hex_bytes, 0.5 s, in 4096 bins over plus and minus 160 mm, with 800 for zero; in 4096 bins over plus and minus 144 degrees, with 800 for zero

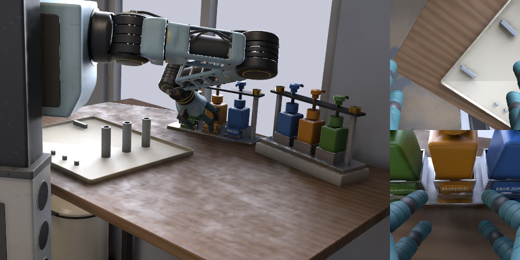R 46 418 1552, 39 66 64, 86 -1 -52, 52, tips 19 -34 131, 19 34 131, -19 34 131, -19 -34 131. L -472 231 1593, 0 100 0, 100 0 -9, 112, tips 19 66 131, 19 -66 131, -19 -66 131, -19 66 131. Base. Camera 478, 2 28 96, 100 -6 0

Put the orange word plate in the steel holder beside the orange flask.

8108007A68008008008868008008008008008008008008008008008008017FF7EF800800800000800800800800800800800800800800800800800800800
